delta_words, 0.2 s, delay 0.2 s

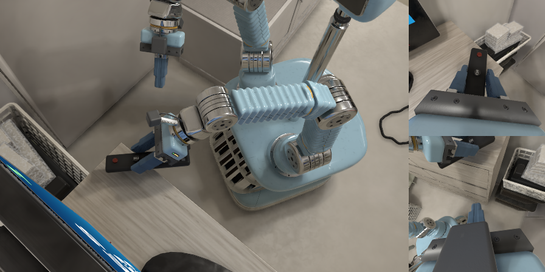R -97 783 501, -10 76 -64, -99 0 16, 0. L -136 793 304, -76 60 -24, -11 24 96, 43. Camera 1710, 1 91 41, 100 -1 0

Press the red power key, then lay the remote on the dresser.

R right 0 tipaway 0 open 1 L left 63 down 15 near 48 tipaway 13 ccw 7 tipleft 1 close 10
